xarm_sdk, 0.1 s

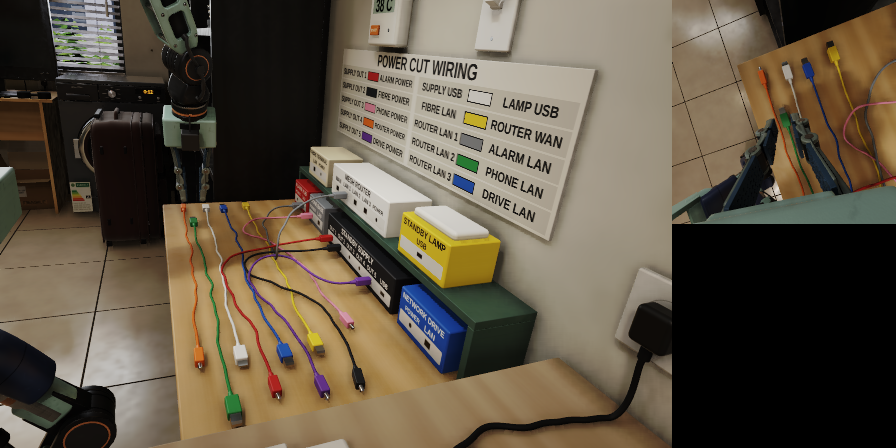R 375 312 823, 3 32 -95, 100 -9 0, 24. Camera 307 -653 1129, 36 86 -36, 93 -36 8
arm.set_servo_cartesian([375.0, 312.1, 822.5, 180.0, -18.8, 85.1])
arm.set_gripper_position(148)

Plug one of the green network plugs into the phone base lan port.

arm.set_servo_cartesian([374.9, 312.1, 809.5, 180.0, -18.8, 89.6])
